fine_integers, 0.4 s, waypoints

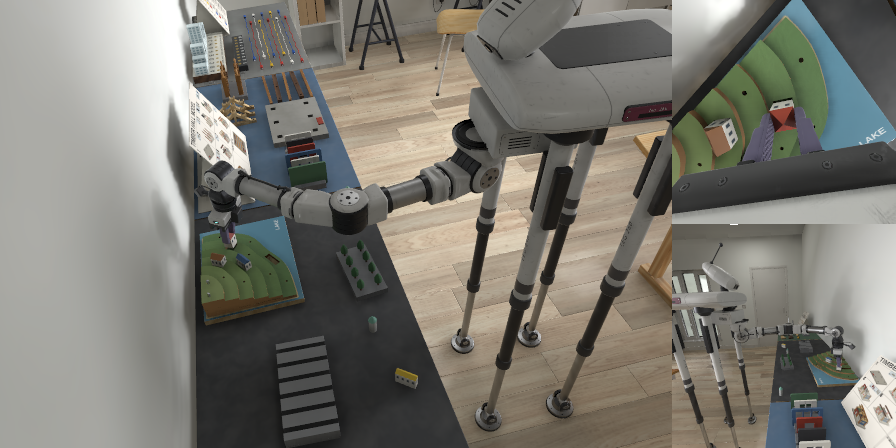R 926 -72 86, 13 -5 -99, -37 -93 0, 27. Base. Camera 637 1021 1084, -2 -74 -68, -99 10 -8
92587,-7195,8553,30553,-5913,2121,2694,0,0,0

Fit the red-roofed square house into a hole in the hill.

92640,-7174,7373,30558,-5793,2099,11,-14,3,-1
